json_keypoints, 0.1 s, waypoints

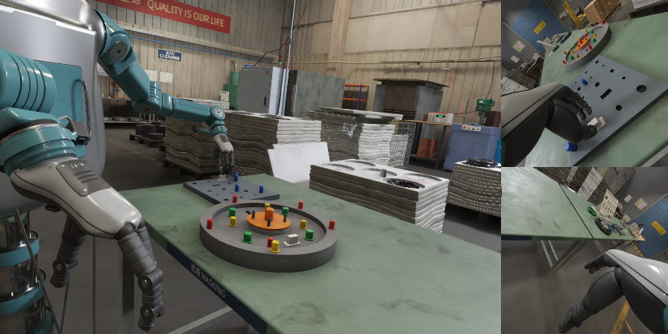R 473 -206 137, 0 0 -100, 100 0 0, 96, tips 15 -12 123, 21 106 124, 4 106 125. L 211 666 58, 0 0 -100, -86 52 0, 21, tips 15 -29 124, 24 -65 125, 6 -65 125. Base. Camera 693 -434 342, -31 93 -21, 94 34 9
{"right": {"points": [473.3, -206.3, 257.1, 415.3, -206.4, 137.1, 531.3, -206.3, 137.1], "thumb": [15.0, -12.0, 123.1], "index": [21.2, 105.6, 124.3], "middle": [4.0, 106.3, 125.3]}, "left": {"points": [211.4, 666.9, 178.0, 193.5, 677.1, 58.0, 228.7, 655.8, 58.0], "thumb": [15.1, -28.6, 124.3], "index": [23.5, -64.9, 125.1], "middle": [6.3, -64.6, 125.2]}, "base": [0.0, 0.0, 0.000]}

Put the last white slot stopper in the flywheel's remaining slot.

{"right": {"points": [473.3, -206.3, 258.0, 415.3, -206.4, 138.1, 531.3, -206.3, 138.0]}, "left": {"points": [211.3, 666.9, 172.0, 193.7, 677.2, 52.0, 228.5, 655.7, 52.0], "thumb": [15.2, -28.5, 124.2], "index": [23.7, -64.0, 125.3], "middle": [5.8, -64.4, 124.8]}, "base": [-0.1, 0.1, 0.000]}
